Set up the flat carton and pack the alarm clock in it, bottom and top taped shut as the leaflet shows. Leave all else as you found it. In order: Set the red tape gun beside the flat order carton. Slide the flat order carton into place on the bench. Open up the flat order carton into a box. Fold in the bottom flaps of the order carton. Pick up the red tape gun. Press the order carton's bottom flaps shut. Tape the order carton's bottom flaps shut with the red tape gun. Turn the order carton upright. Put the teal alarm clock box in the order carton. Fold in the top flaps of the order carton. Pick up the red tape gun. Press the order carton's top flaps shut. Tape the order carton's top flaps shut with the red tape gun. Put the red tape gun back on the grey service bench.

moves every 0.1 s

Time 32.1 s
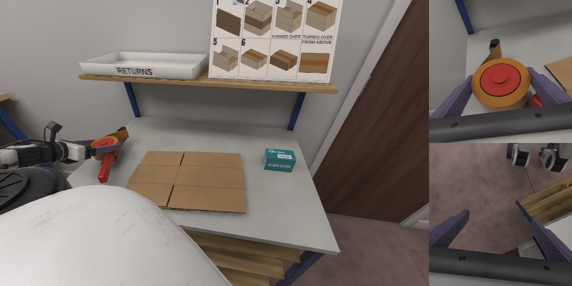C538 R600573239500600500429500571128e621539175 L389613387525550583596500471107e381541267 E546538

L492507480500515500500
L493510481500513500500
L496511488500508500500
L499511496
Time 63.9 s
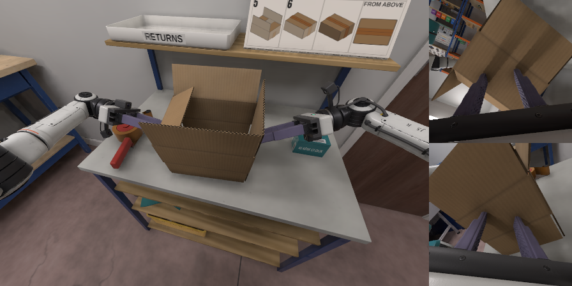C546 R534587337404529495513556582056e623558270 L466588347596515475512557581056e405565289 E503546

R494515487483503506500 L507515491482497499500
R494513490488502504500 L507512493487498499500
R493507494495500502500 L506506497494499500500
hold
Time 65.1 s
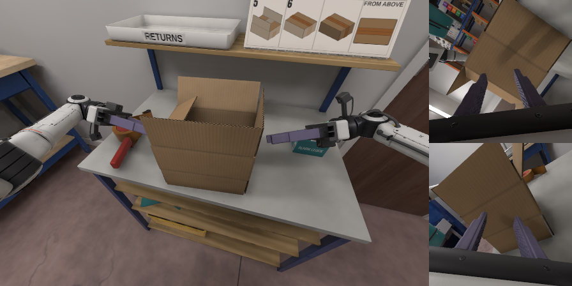C546 R544586338402519498511566574046e625559267 L458585344594515469516562577056e408562292 E503546

R504459538514507506488 L505459491522517506522e498461509
R501460539514506506500 L508459491523517506500e497453509
R498463539511505505500 L510460493523517506507e502451508
R491470540506504503500 L513463494523517506500e508454508
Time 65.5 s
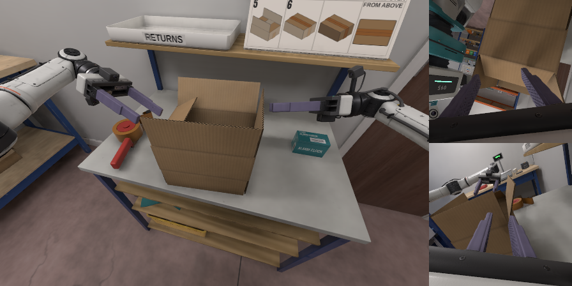C545 R545571353401511508513553584034e620557274 L460570341583534456530540587085e408544296 E503546

R485477539 L516466495523518506508e513457505
R488487524 L518471497522518506500e518462504
R495497508 L521476498522517506507e519466504
L524480498522517506500e519471503
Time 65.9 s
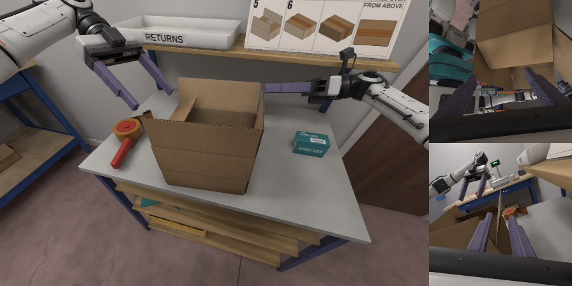C546 R540563366401509511514551585034e611554283 L469555339564561452553510584100e415527298 E503546

L526484498522518507507
L528488499522518507500
L531491499522518508507
L533493498521518508500
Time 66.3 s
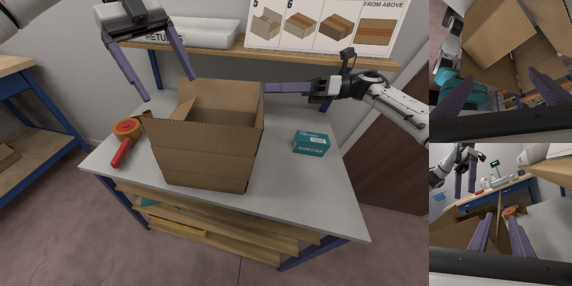C546 R540562366401509511514551585034e611554283 L479549338546579460572494569114e424516298 E503546

L535495497521518508507
L537497496521518509500
L538497495521518509507e524478494
L538497493520518510500e527478493
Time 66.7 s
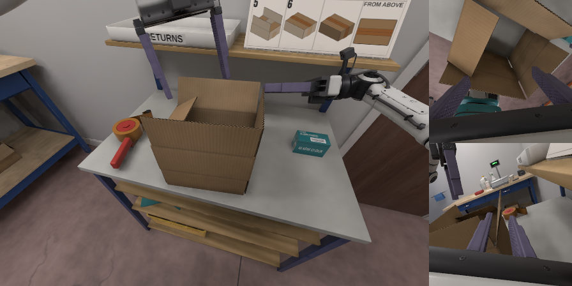C546 R540563366401509511514551585034e611554283 L497547337522596481591487539128e434507297 E503546

L537497492519518511500e530480492
L536497492519518511500e531481490
L534497493519518512500
L530496493519517513500
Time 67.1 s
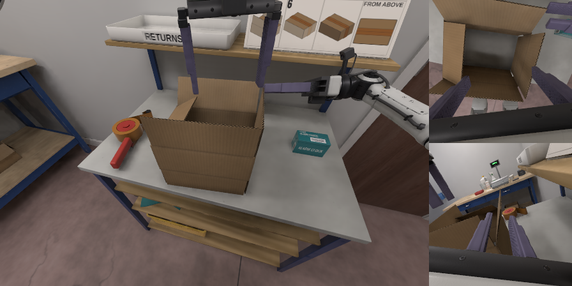C546 R540563366401509511514551585034e611555283 L513546333502600506600497510128e449499293 E503546

L526497493519517513500
L518499496518518514500
L511500499516516514500
L505500500510510509500
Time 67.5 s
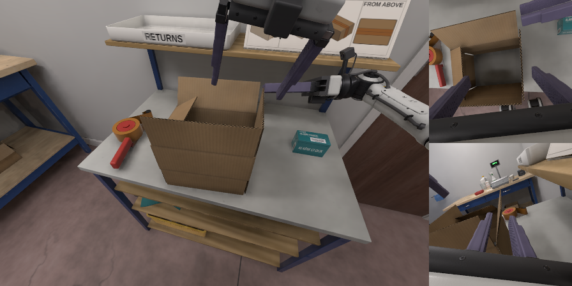C546 R540562366401509511514551585034e611554283 L521545332486593534597520486128e460493288 E503546

hold
hold
hold
R491501502501499500500 L501500500
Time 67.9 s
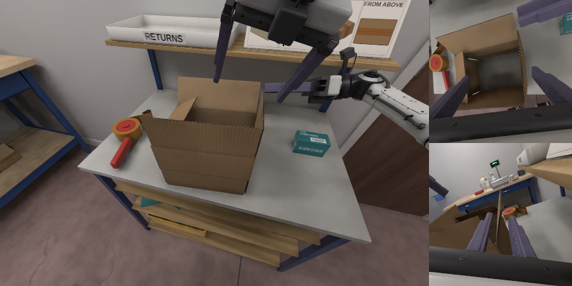C546 R540562366401509511514551585034e611554283 L522545332484592537596523484128e460493287 E503546

R481502504
R477502504500499500500
R479502503 L499500500
R480502502
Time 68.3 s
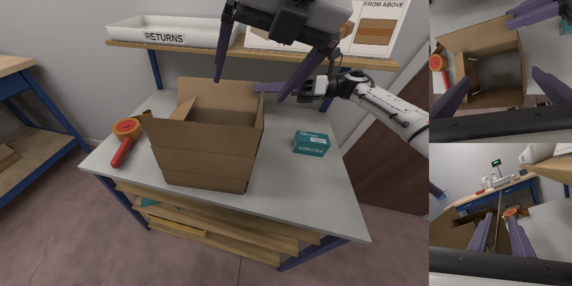C546 R531563367401508510513550586034e607555286 L522545332485592537596523484128e460493287 E503546

R481502502
R489501501
R497500501
hold
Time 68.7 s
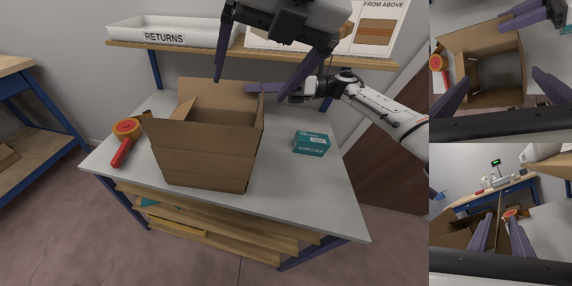C546 R526564368401509510513550586034e605556287 L522545332485592537596523484128e460493287 E503546

R500500500500500500483
hold
hold
hold
hold
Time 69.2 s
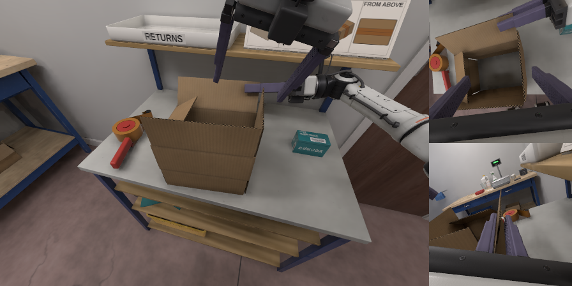C546 R526564367401509510513550586017e605556287 L522545332485592537596523484128e460493287 E503546

hold
R500500500500500500483
hold
hold
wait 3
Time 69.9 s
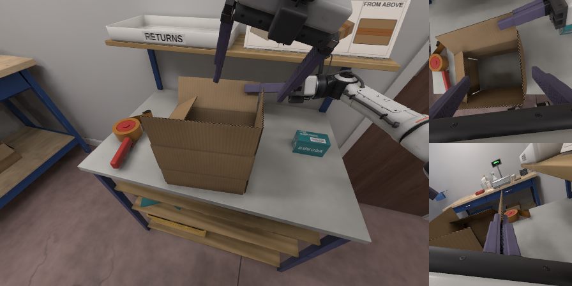C546 R526564367401508510513550586003e605556287 L522545332485592537596523484128e460493287 E503546

L499515501500499500500
L498530501e496507506
L494532502
L489524501
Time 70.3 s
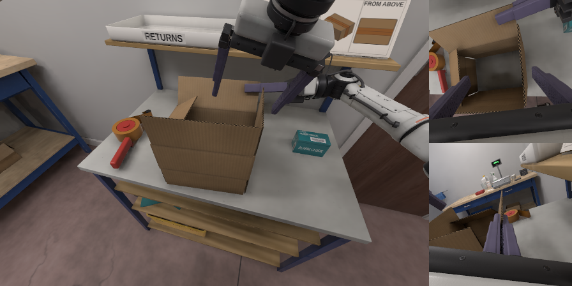C546 R526563367401508510513550586003e605556287 L520555332484592537596523485128e458495289 E503546

L479513503500500501500
L471504505500500502500
L467503506500500505500
R501500500 L466508505501500507500e483497500
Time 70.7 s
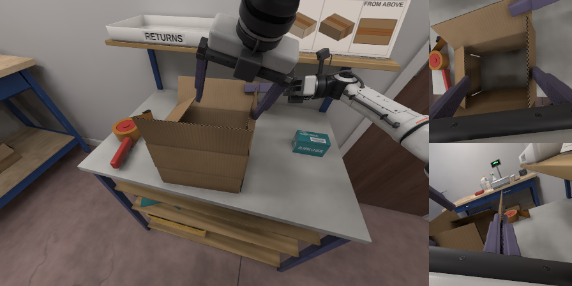C546 R526563368401508510513550585003e606556286 L511558334483591537596525485128e449496291 E503546

L468515505501500507500
R502500499501499499500 L471520505
R502498496507499498500 L479523503499499498500
R501497493513499497500 L487524502498500491494
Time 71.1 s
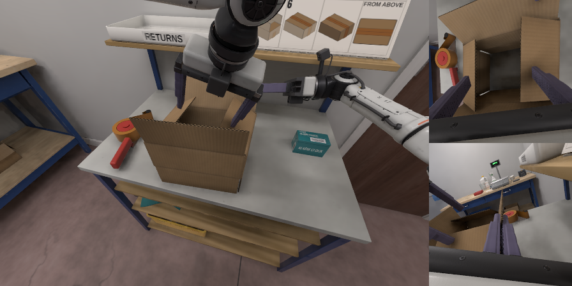C546 R526563367401508512514547587003e607556285 L499566336479590538595528485128e440498292 E503546

R501496491516499496500 L494524500497500488500
R500497490517498496500 L499524499497500487480
R500497490517498496500 L506525498496500486500
R500498489517498496500e510498492 L507529498496500488500e481517504
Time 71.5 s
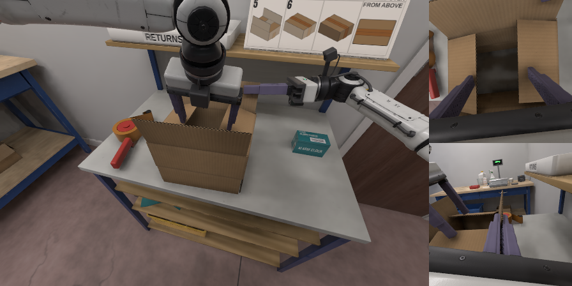C545 R525562364401509514516527595003e612558282 L498572336497593536598509484112e426504294 E503546

R501498489517498496500 L504526498497499494500
R502499490516498497500
R503500491517498497500 L499514499
R503500491517498496500
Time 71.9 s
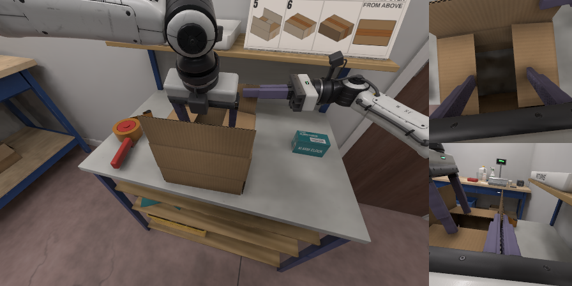C545 R524562359402510517517503598003e617559277 L500576336505593535599501483107e424506295 E503546

R503501491518498497500
R502502490518498497500
R502502491517498497500
R502503492516498497500
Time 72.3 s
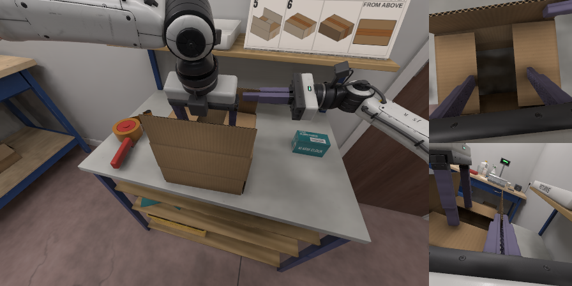C545 R523562355402510520517475595003e620561273 L500578335506594534599500484108e424507295 E503546

R503502495510498498500
R504501498504498499500
hold
hold
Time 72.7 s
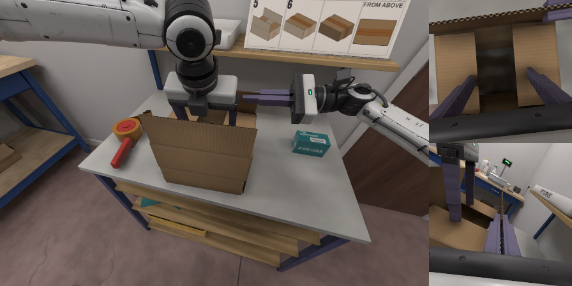C545 R523562353403509520516467593003e621562272 L500578335506594534599499484108e424507295 E503546

R503502496509498498500
R502504492516498497500
R502505491518498497500
R503506491518498497500
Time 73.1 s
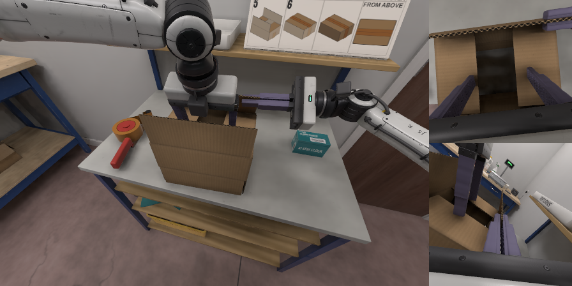C545 R523564351403509522515451586003e622565269 L500578335506594534599499484108e424507295 E503546

R502507491519498497500
R502508491519498496500e503506493
R503508492519498496500e502507493
R503509493518498497500e501509493
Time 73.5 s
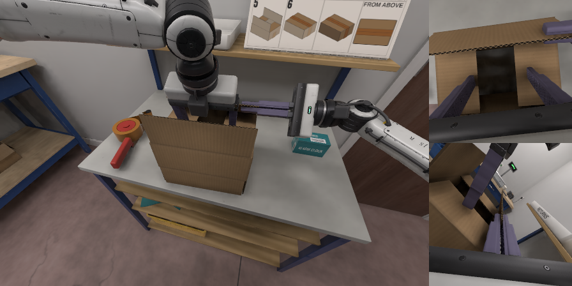C545 R522567347403507525512427567003e624568265 L500578335506594534599499484108e424507295 E503546

R503509493519498497500
R503510494519498497500
R503510495518498497500
R503511495518498497500 L498502500
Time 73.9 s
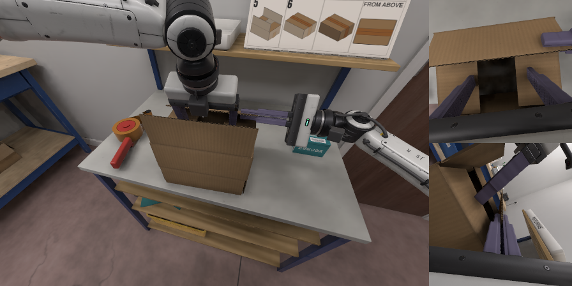C545 R522570344403505526509413548003e624572262 L500578335506594534599500484108e424506295 E503546

R503511496519498496500 L498485501
R503511497517499497500 L499465501
R501507498509500498500 L501453500
R500502499 L500453497499500500490e503481490
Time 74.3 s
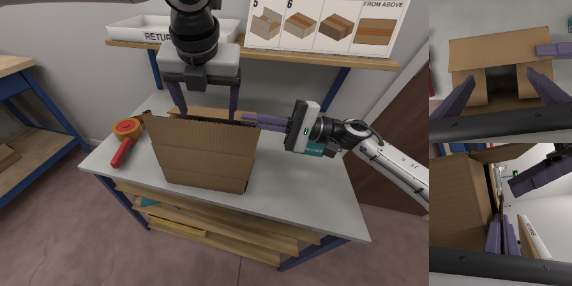C545 R522573343403502526505404529003e622577259 L500563335505594533599500485108e424502292 E503546

R500501500499499500500 L499461488496500501500e503482490
R500500500498499500500 L498470476492500501473e503487492
R500500500498500500500 L497481463488500502500e502491494
R500500500498500500500 L495489455485500503481e501494496
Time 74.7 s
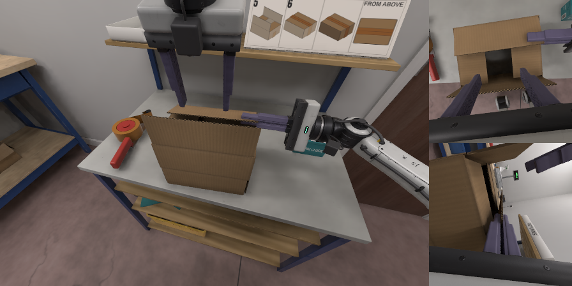C546 R522573343403503525505405531003e623576259 L498551323503598520599500485072e425496288 E503546

R500499500498500500500 L496499457486500503500e500498499
R500499500498500500500 L497511466489500502500e498503502
R500499500498500500500 L498528481493500501500e496510506
R500499501498500500500 L499538496
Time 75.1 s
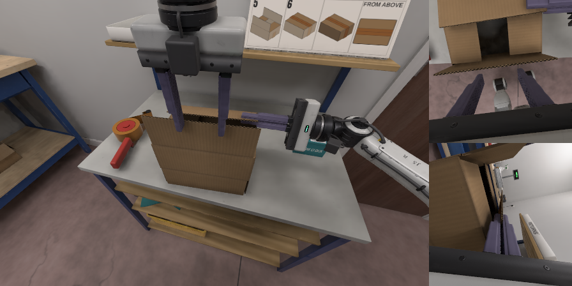C545 R522572343403503525506406535003e623575260 L497558311501600507599500484070e424497289 E503546

R500499501498500500500 L502527515502500500500
R500499501497500501500 L505509528505500499500
R501496502491500502500 L505502529506500499500
R500492502485499503500 L504504525507500499500
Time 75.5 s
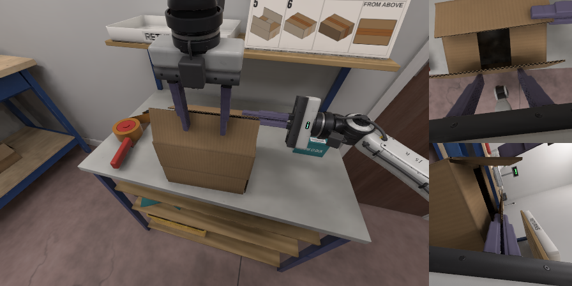C545 R523571345404504526508411544003e623574260 L499563320502599513599500484070e425501292 E503546

R500491503481498503500 L503509523508499499500
R499491503481498504500 L503513523508499498500
R499491504481498504500 L503518521508499498500e499504502
R499492504481498503500 L502521519508499499500e500504502
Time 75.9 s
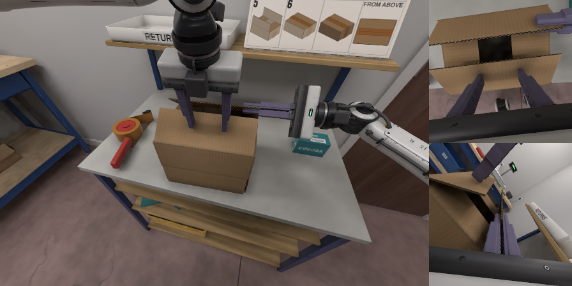C546 R523567348403507525512427567003e624569264 L500569329504597523599500484070e425503293 E503546

R499494502486498503500 L501521514507499499500e500504502
R499496500491498502500 L501520511507499499500e499505502
R498498499495498501500 L500517507506499500500
L499511503505499500500
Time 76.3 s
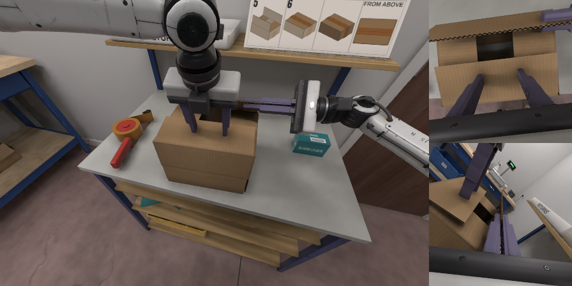C545 R524565349403508524513435575003e623567266 L501576332505595532599500484070e424505294 E503546

L498490494499500501500
L496469485493500502500
L494461479492500502500
L491462477492500501500
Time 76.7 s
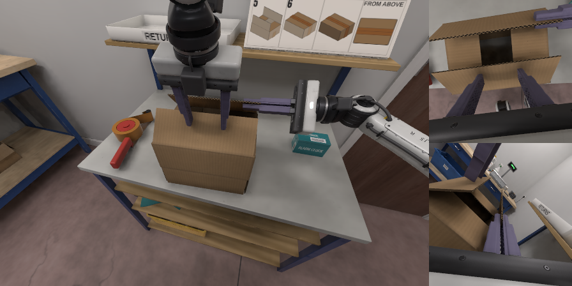C546 R523565348403508522512435575003e623567266 L499563325504597524599500484070e424501291 E503546

L487468475492499501500e493486489
L486476475492500502500
L491487483
hold
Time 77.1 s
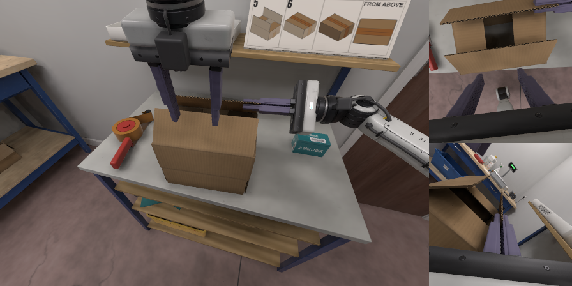C545 R523565348403508522512435575003e623567266 L494555317502599516599500484070e421497288 E503546

hold
hold
R496500498500504500500 L476503503
R493500497500508500500 L451506505
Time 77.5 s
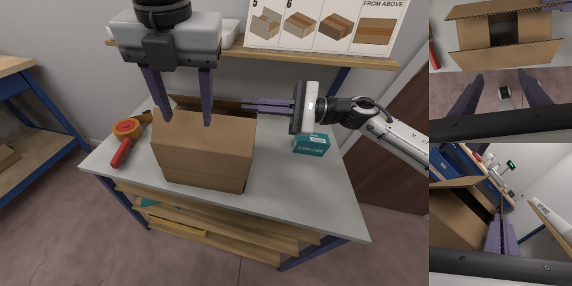C546 R522565348404507526516436575003e623567265 L487556318502599516599501484070e417498287 E503546

R490500495500510500500 L441508507e451516483
R490500495500509500500 L444511510499499500503e456517482
R491501496500509500500 L446513512e461519482
R490501496500509500500 L446516513497498501493e467521484
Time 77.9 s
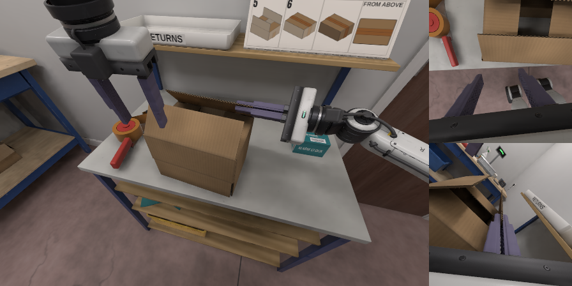C546 R518565346409507541527435571003e627565261 L463561322503599515599500485073e397506279 E503546

R488501495499509500500 L447520514495496501500e474521487
R490500495499509500540 L450522518493494501487e482518491
R494500497500505500540 L453525521492493502500
R499500499500501500540 L457528524493494502500
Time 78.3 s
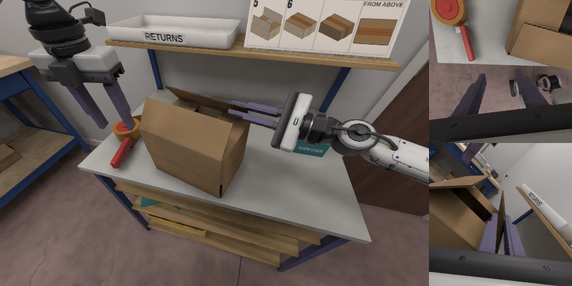C545 R515565344414507550534436568013e630559261 L444569328501600505600499493060e388515275 E503546

R501500500500499500537 L461531527495496501500
R504499497 L464533530497497501500
R517498490 L469535532
R530497482500500500504 L474537535e507512512
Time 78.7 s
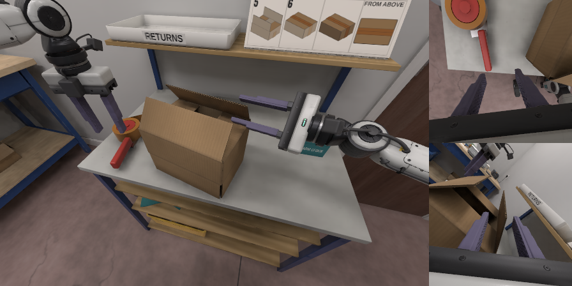C546 R520565341414508550534436569054e632560257 L426586342501600499600499497060e388522278 E503546

R537497478 L478539536e511511515
R537496480499500499518 L482540536
R530496493492500496500 L486542533
R522495508484500493520 L490542530
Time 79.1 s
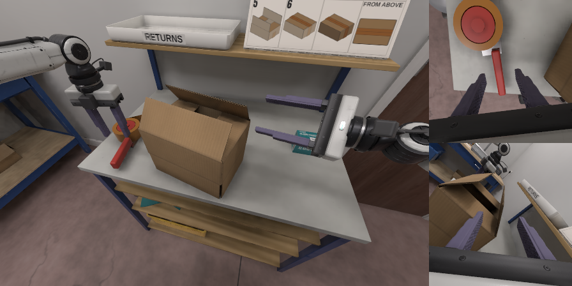C545 R534563336414515549532440574082e638556243 L418604357500600498600500497060e394529285 E503546

R517489517480501491500e499476517 L495529520
R514483518477501489519e494483526 L500512509
R510475513476502488500
R505469506477503488517
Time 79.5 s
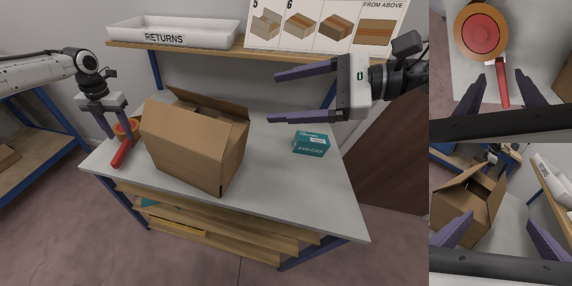C545 R539555342420545541525463590121e636546254 L417609360500600499600500497060e397533289 E503546

R501466499477503488500
R499464495476502489500
R499462495477502489500
R499463496478502489500
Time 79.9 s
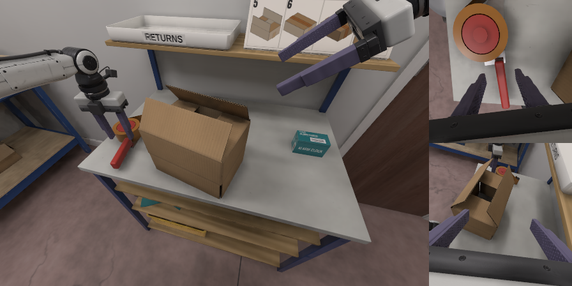C546 R539538341431569523524492597128e626532270 L417609360500600500600500497060e397533288 E503546

R499475497485501492500
R499491498
R500500499499500500500
hold
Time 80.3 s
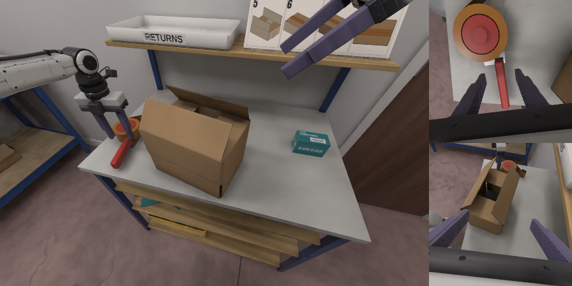C546 R539534340435574516524500597128e618524276 L417609360500600500600500497060e397533289 E503546

R500500500500500500500
L500512500
L500525499500499500503
L500529499
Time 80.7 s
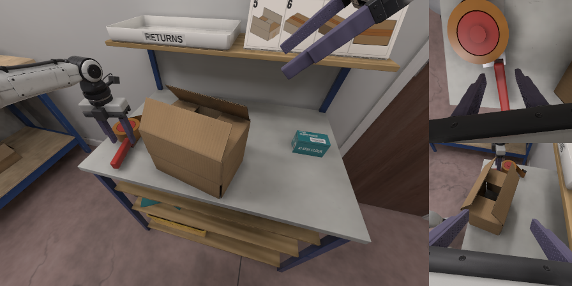C546 R539534340435574516524500597128e619524276 L417616360500600500600500498060e397535289 E503546

L500524500500500500496
L500521500
L500520500
L499513500
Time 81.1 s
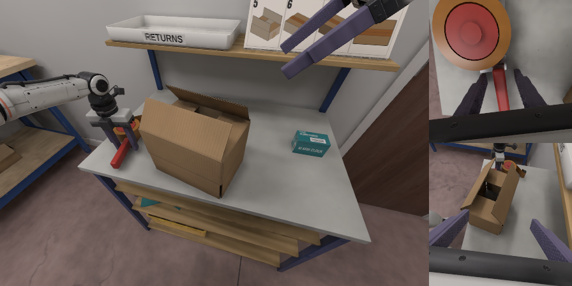C546 R539534340435574516524500597128e619524276 L417625360500600499600500498056e398540290 E503546

hold
L500500500
L500500500500500500478
hold
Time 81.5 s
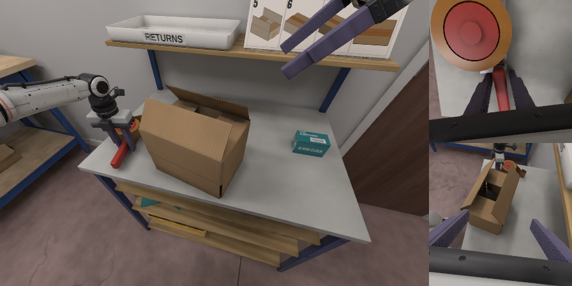C546 R539534340435574516524500597128e619524276 L417626360500600500600500498034e398541290 E503546

hold
hold
L500500500500500500466
hold
hold
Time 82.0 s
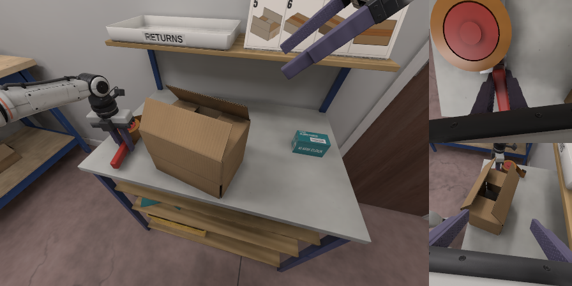C546 R539534340435574516524500597128e619524276 L417626360500600500600500497022e398541290 E503546

hold
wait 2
R486517511e499500500 L500492500e500492500
R473534522e487511515 L500482500
R468541525e482517520 L500469503
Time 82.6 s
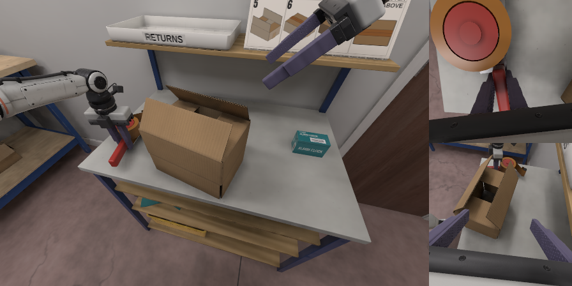C546 R533541345435574516524500597128e616526279 L417623360500600499600500498022e398538290 E503546

R471538524 L501460501502501502500
R482522514 L501451501507509507500
L501448501511517514500e489470487
L504446500513521517500e491469487
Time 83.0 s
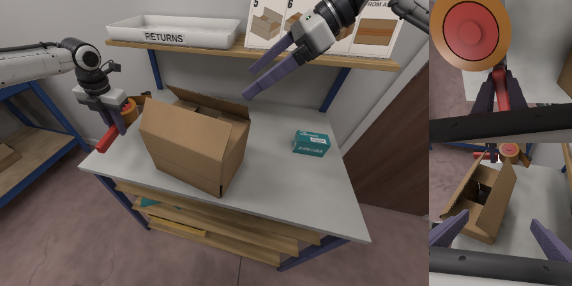C546 R525551351435574516524500597128e611530284 L417603360490599508598512485022e395528286 E503546

L509446498513521517500e493472487
L512448496512521517500e495475487
L516447495512521517500e497476488
L519447494513521517500e498478489
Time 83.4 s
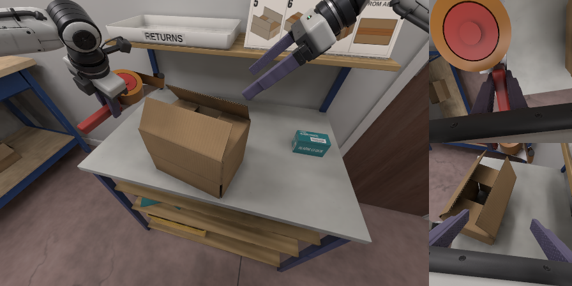C546 R525551351435574516524500597128e611530284 L424577358469588536579545458022e393517280 E503546

L522447493513521516500e500479490
L524449492512520516500e502479491
L527450492512520516500e504479492
L529450492513521517500e505480492
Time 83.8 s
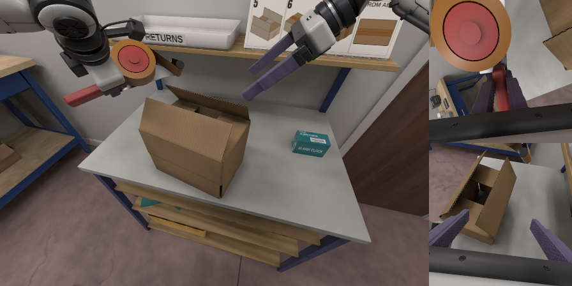C546 R525551351435574516524500597128e611530284 L435555355464570562549570448022e393508276 E503546

L531451491513521516500e506480491
R500500500 L533452490513520516500e506481491
L534453490513520516500e506482491
L536455489513521516500e505483490
